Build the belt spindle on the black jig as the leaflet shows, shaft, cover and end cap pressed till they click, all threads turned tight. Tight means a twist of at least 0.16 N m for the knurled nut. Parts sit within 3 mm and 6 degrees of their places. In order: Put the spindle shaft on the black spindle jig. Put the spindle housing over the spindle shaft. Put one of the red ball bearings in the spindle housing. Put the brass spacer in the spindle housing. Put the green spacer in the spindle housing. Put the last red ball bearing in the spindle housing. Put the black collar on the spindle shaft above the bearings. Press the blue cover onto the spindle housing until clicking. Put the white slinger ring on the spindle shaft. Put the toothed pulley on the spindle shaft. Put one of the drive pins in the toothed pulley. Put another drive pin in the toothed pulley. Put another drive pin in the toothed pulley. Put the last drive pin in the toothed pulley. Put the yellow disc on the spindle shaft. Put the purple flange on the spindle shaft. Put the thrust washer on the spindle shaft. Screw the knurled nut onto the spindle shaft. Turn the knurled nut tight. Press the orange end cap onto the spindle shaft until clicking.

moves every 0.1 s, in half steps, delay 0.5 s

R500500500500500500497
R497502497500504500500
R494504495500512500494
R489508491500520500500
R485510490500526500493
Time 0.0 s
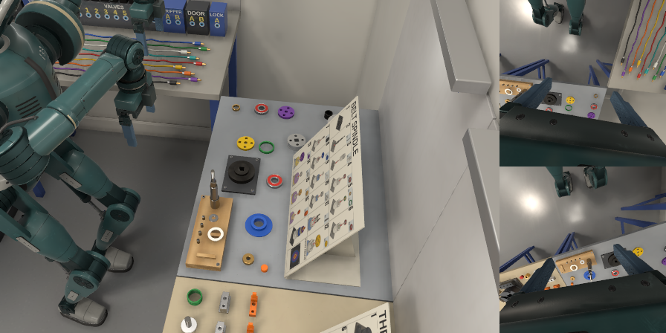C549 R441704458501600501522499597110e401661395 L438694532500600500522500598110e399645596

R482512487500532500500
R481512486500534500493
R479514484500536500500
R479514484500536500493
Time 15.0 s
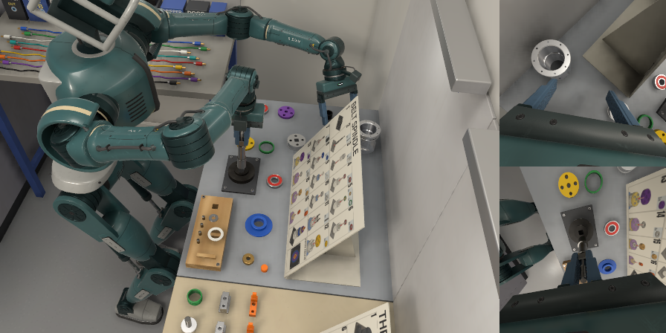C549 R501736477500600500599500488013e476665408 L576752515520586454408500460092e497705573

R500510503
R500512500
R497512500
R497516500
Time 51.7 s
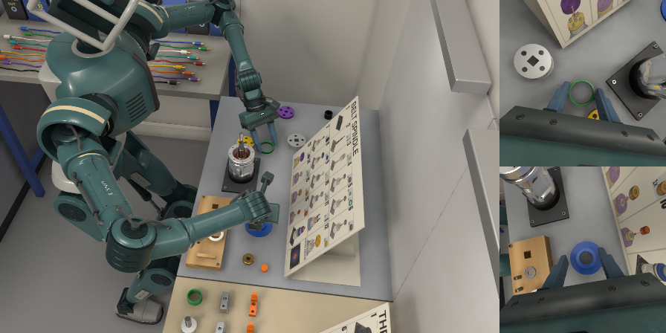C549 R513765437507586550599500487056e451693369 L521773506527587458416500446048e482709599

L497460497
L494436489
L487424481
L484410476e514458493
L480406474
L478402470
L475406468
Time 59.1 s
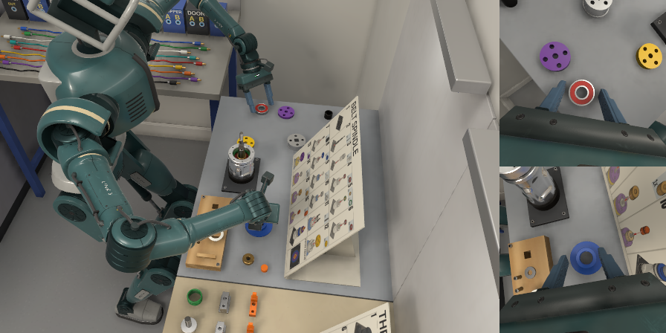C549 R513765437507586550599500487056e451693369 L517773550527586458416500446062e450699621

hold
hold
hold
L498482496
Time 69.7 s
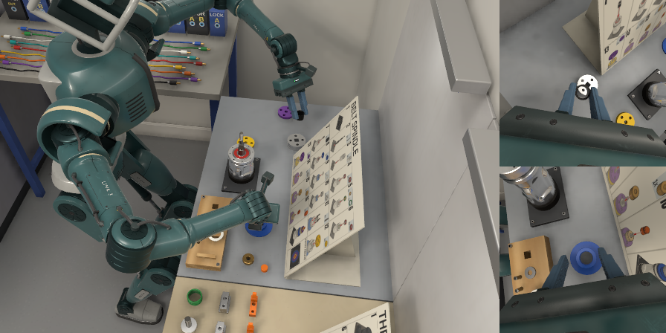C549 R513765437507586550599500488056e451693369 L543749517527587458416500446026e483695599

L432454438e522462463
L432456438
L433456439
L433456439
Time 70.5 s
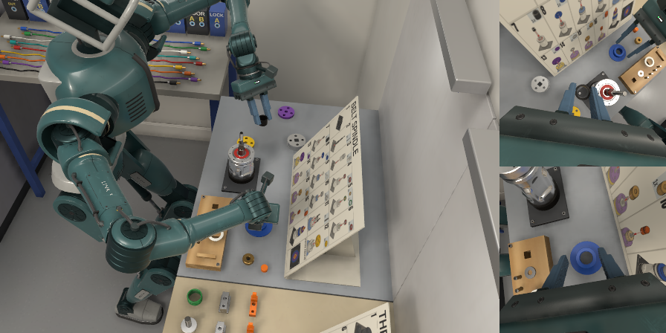C549 R513765437507586550599500487056e451693369 L514730490527587458416500446026e489683589

L497518497
hold
L500500500
hold
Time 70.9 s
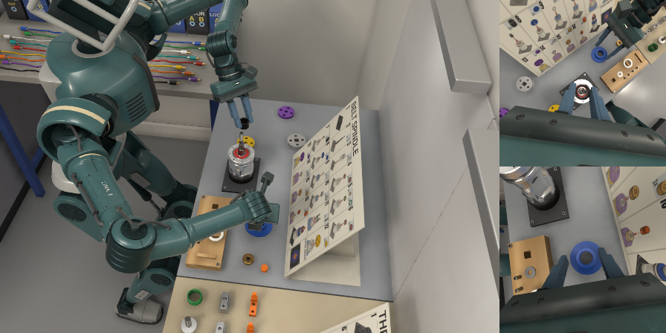C549 R513765437507586550599500487056e451693369 L502723480528586458416501446026e494677579

hold
hold
hold
L500510500
L500524500
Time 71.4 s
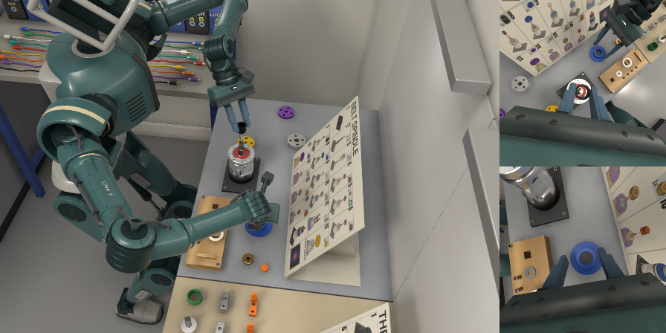C549 R513765437507586550599500487056e451693369 L501726479527586458416500446026e495678577

L500540500
L500554500e505524497
L500556500e505526497
L498552499e505524497
L497540500
L500526500
L500522500
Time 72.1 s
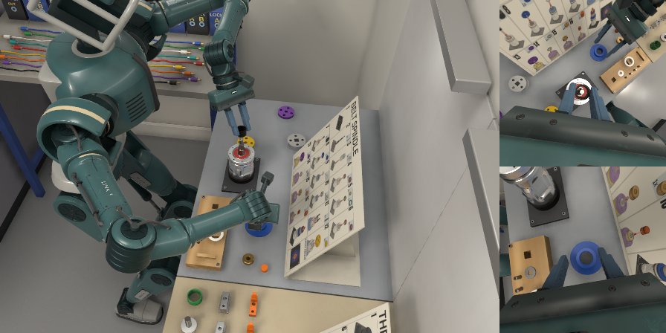C549 R513765437507586550599500487056e451693369 L501731479527586458416500446026e495680577

L500522500
L500524500
L500524500
L500514500
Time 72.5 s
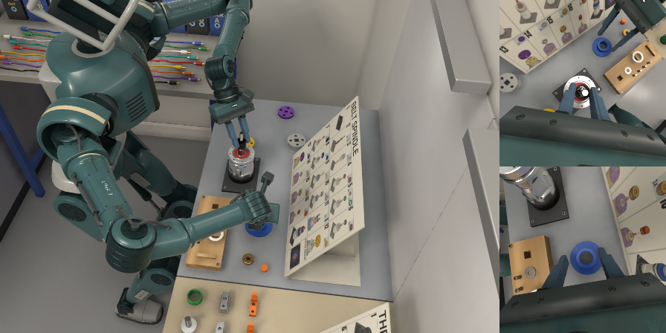C549 R513765437507586550599500487056e451693369 L501741479527586458416500446026e496685576

hold
hold
R503518500
R506536500
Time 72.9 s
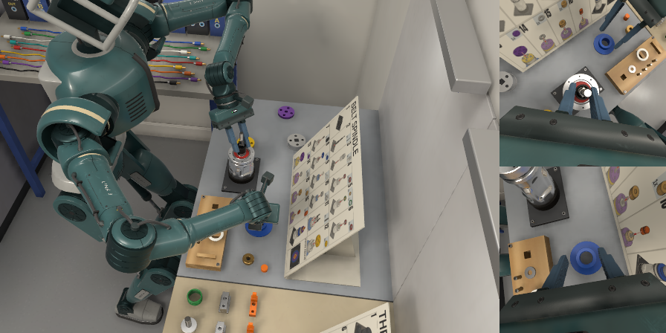C549 R513765437507586550599500487056e451693369 L501746479528586458416501446026e497689576

R504538498
R501530498
R500518500
hold
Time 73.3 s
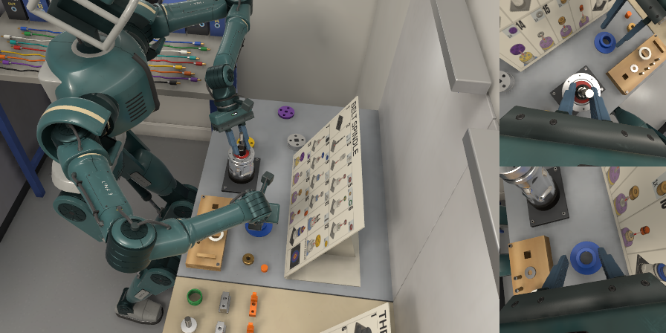C549 R513765437507586550599500487056e451693369 L501748479528586458416501446026e497690576

hold
R500500500499500502476 L500502500500500500511
hold
hold
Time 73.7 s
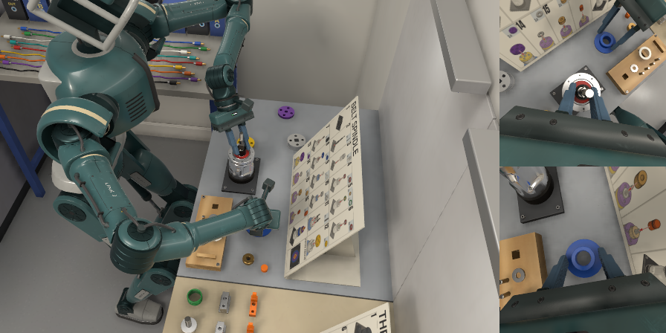C549 R514772436506586550599500488056e452696370 L501748479527586458416501446026e497690576

hold
hold
hold
R499482502 L496482507
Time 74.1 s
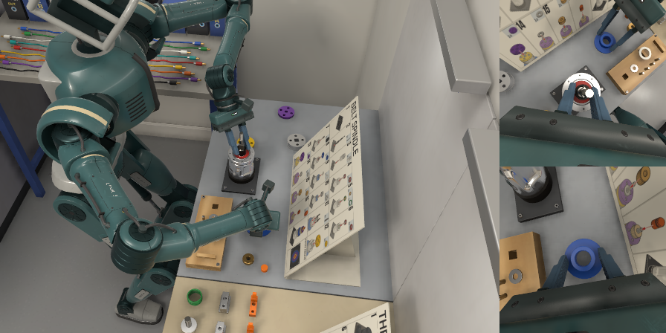C549 R514773437506587550599500487051e453697370 L501748479528586458416501446032e497690576

R498462506 L491468519500500500503
R496440517 L485470548
R492428527 L488486575500500500507e460486579
R490418536e497460500 L517506584
R487414542 L551522576502500501507
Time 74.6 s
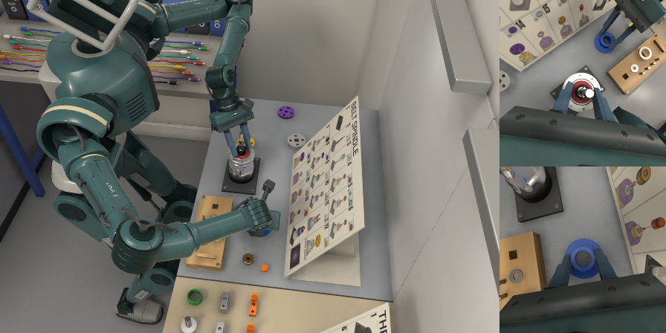C549 R514773437506587550599500487042e453697370 L501748479527586458416501446037e497690576

R487412545500500500500 L575532560
R488410548 L588538545502500501507
R486412549 L593540533500500500500
R485414556 L597540529500500500506e503512497
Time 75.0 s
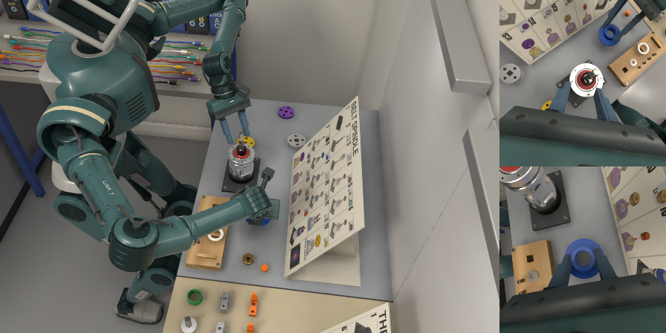C549 R513762440506587549599500487042e452692370 L499743488528586458416501446047e492687586

R483422562 L595540527
R481430568 L593538528500498500504
R479448579 L587534528
R478472587e536462547 L573528526
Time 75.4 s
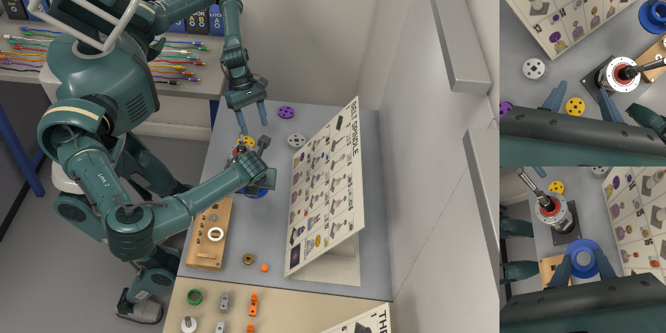C549 R510743449507587549599500487042e452683371 L513749501527587458416500446061e484691598

R477490584 L545530518
R481500571 L518530507
R490514542 L503520500501500498500
R495524514
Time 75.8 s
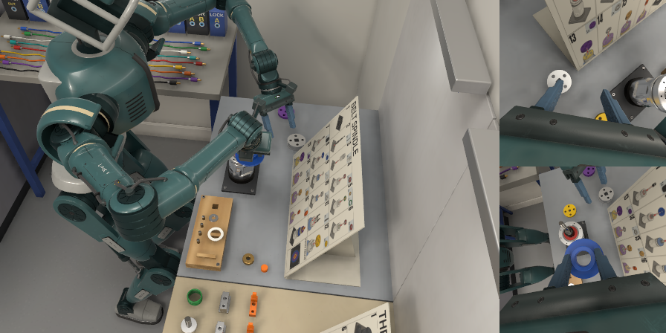C549 R507725463506587549599500487042e456674376 L534758508527587458416499446071e485694596

R500520500
hold
L499500502
hold
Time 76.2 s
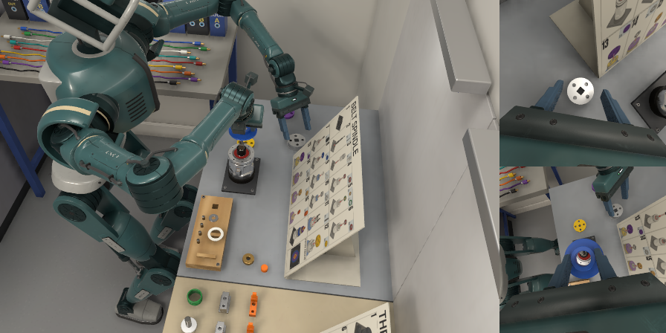C549 R502722480506587549599500487042e464668386 L544764511527587458416499445071e487698594

hold
hold
hold
R497510500
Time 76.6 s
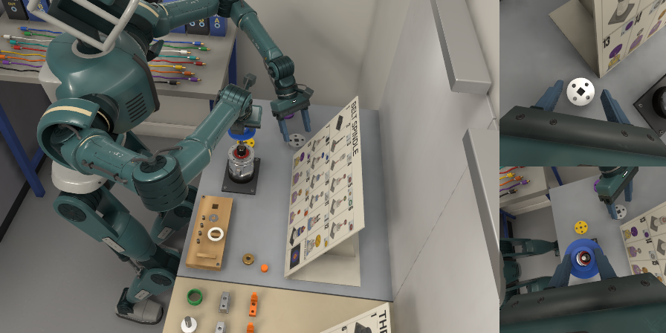C549 R501726482506587550599500487042e465669387 L544765511527587458416500446071e487698594

R497524500
R500544500
R500556500
R499558502
R499548502e509512505
R498534499
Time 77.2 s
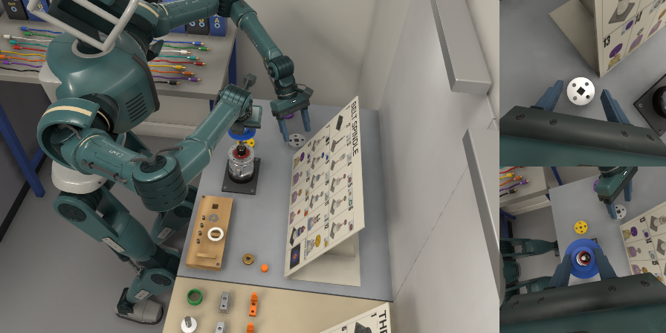C549 R501726482506587550599500487042e465669387 L544765511527587458416500445071e487698594

R500522500
R500520500
R500520500
R500514500
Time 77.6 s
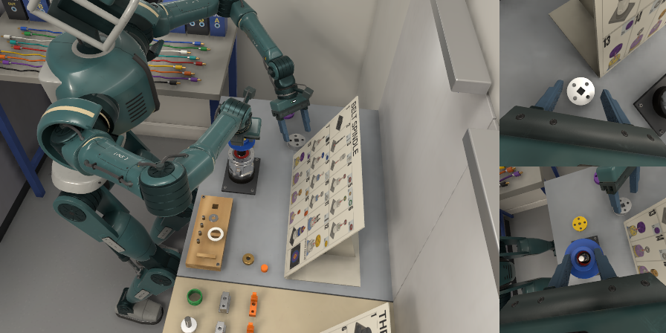C549 R501737482506587550599500487042e468674387 L544765511527587458416500445071e487698594

R500504500
hold
hold
hold
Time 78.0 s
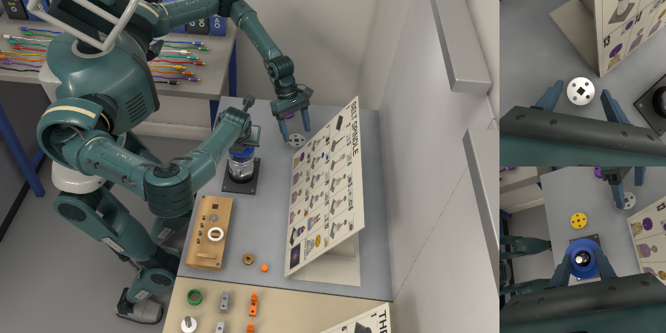C549 R501743482506587550599500487042e469676388 L544765511527587458416500445071e487698594

R500508500
R500516500
R500520500
R500520500
R498522499
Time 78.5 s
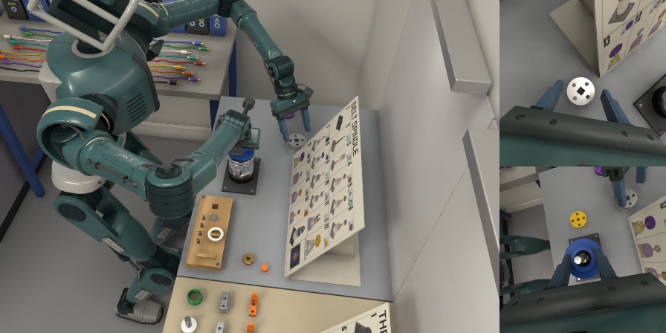C549 R501745482506587550599500487042e469676388 L544765511527587458416500445071e487698594

R498528499
R498530499
hold
hold
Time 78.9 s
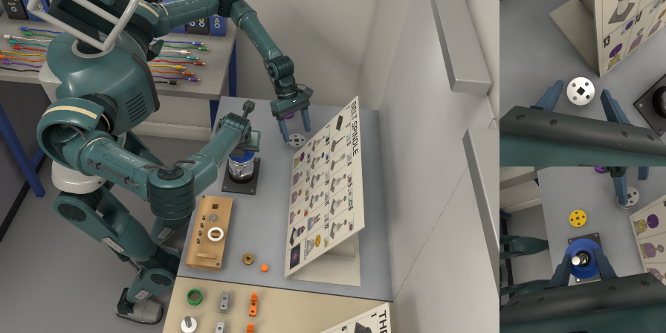C549 R501747482506586550599500487042e470678388 L544765511527587458416500445071e487698594

R500518500
R500508500
R500500500
R500494500
R500492500
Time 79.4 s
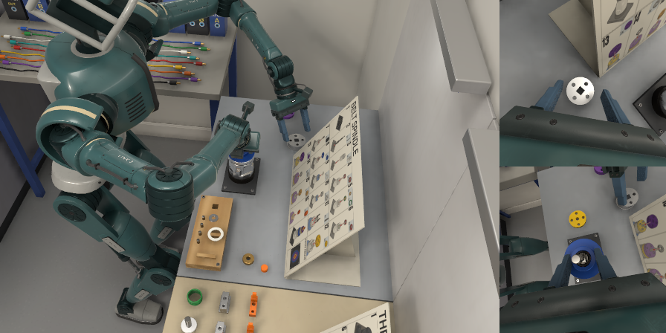C549 R501748482507586551599499487042e469678387 L544765511528587458416500445071e487698594

hold
hold
hold
hold
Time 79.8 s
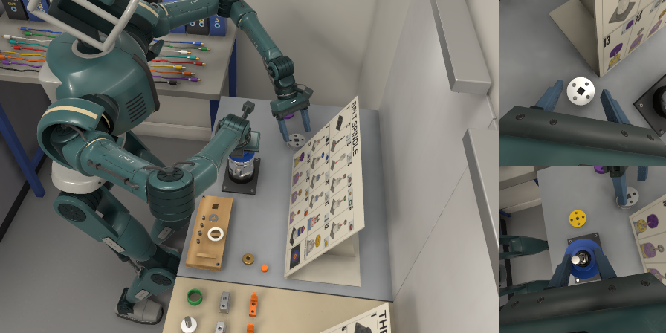C549 R501748482507586550599500487042e469678388 L544765511527587458416500445071e487698594

R498494499500500500511
hold
R498496499
hold
hold
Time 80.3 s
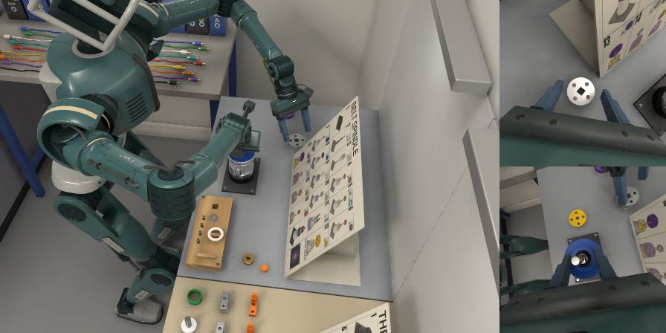C549 R501747482506587550599500487042e470678388 L544765511527587458416500445071e487698594

R498494496500502500500
R497480492497506500500
R495482482494514500500
R491496471493524502500e481470489
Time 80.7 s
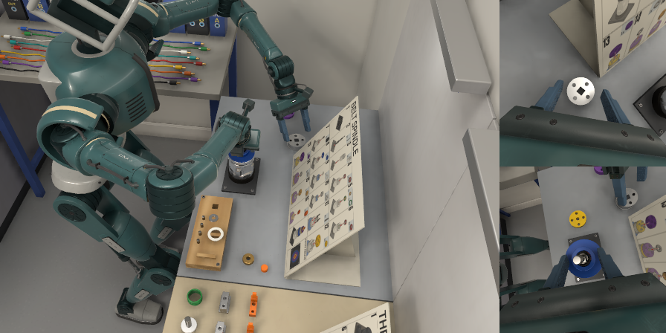C549 R501746482507587550599500487053e469677388 L544765511527587458416500445071e487698594

R489508461492530503500e479470490
R487510457489534504500
R487512457488534505500
R488512455488534505500
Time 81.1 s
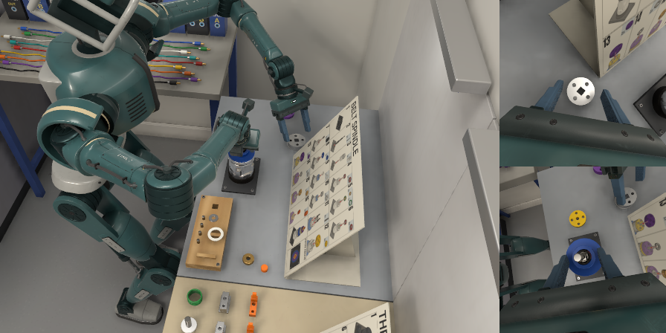C549 R501745481507587549599500485053e468676387 L544765511527587458416500445071e487698594

R488512453489536506500
R488510453489536506500
R490510454489536506500
R490510454491534508500
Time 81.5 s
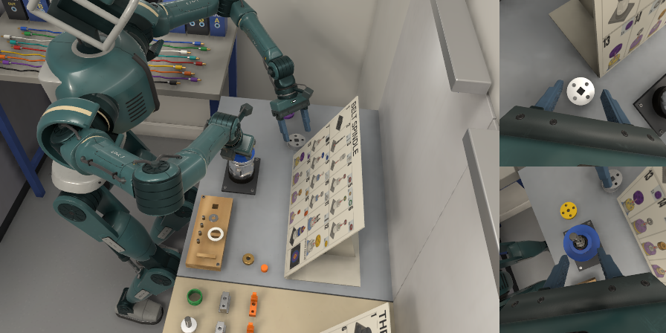C549 R499745473515590541594500465053e464670385 L544765511527587458416500445071e487698594

R490508454492534509500e484490491
R491508452492534509500e485498490
R491508455492534509500e486506485
R490510454492536509500e486516483
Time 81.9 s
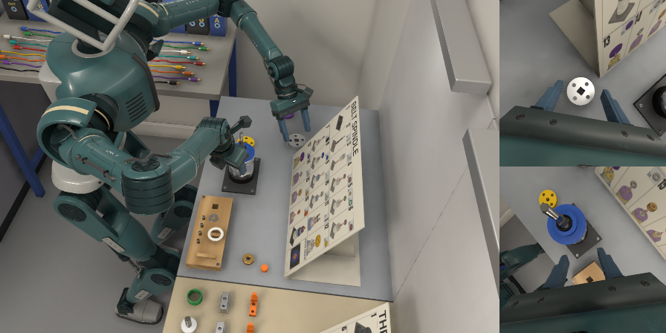C549 R496747463520594529581500442053e460667382 L544765511527587458416500445071e487698594

R490510454492536509500e484522476
R490508454494534510500e483520477
R488508455495534512500
R487510457495534512500e483514483
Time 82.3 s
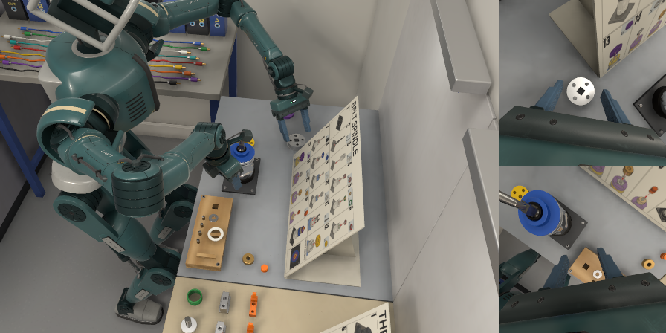C549 R494749453521596518564500423053e457666380 L544765511527587458416500445071e487698594

R486510456495536512500e480526477
R484512457497536513500e477526475
R481512457498534511500e476518482
R481512457498534511500
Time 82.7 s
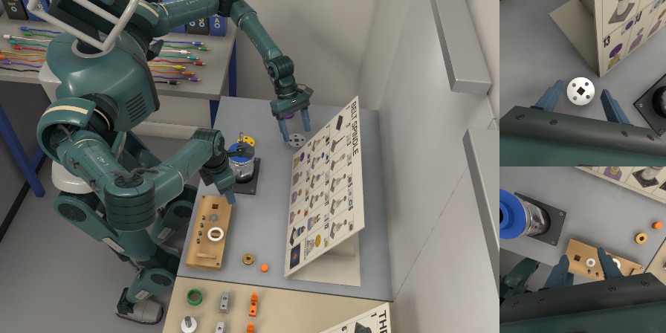C549 R492751443517598508541500409053e453670375 L544765511527587458416500445071e487698594

R482512460498532511500
R484512467499528510500e476524482
R488518477500520506500e482530484
R494526489500510503500
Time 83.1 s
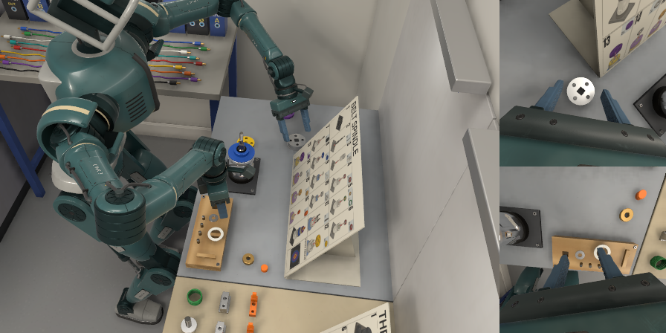C549 R489753434509600502516500401053e449674371 L544765511527587458416500445071e487698594

R498522496
L500502500
R500502500500500500500
hold
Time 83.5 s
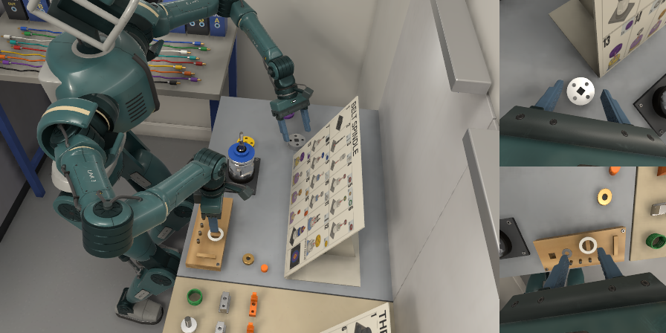C549 R485756425501600500492500400053e443678367 L544765511527587458416500445071e487698594

hold
R504518498
R507536495
R505540497
